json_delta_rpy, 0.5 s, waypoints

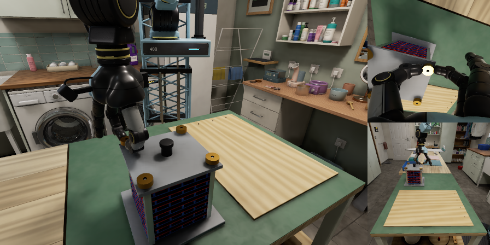R 830 -83 177, 0 0 -100, -82 -58 0, 22, tips 0 -25 158, 30 95 176, 0 20 159, -30 95 176. Base. Camera 1213 17 413, -89 7 -44, 7 100 1

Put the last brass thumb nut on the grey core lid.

{"arm": {"position": {"x": -0.6, "y": 0.2, "z": -0.9}, "rotation": {"roll": -0.4, "pitch": 0.2, "yaw": -53.3}, "grip": 0.05, "thumb": {"thumb_x": 0.0, "thumb_y": 4.7, "thumb_z": -2.2}, "index": {"index_x": 0.0, "index_y": -0.2, "index_z": 0.1}, "middle": {"middle_x": 0.0, "middle_y": -9.4, "middle_z": -4.1}, "ring": {"ring_x": 0.0, "ring_y": 0.1, "ring_z": -0.1}}}
